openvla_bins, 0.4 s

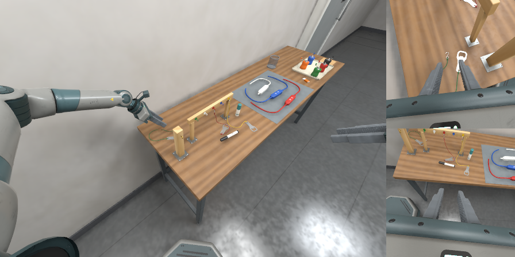R 480 22 517, -40 11 91, 79 -46 40, 36. L -172 -36 876, 52 36 77, 48 62 -62, 42. Base. Camera 756, 0 -66 -75

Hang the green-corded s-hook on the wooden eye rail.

149 148 96 128 128 126 73 149 140 165 132 133 136 84 128 128 128
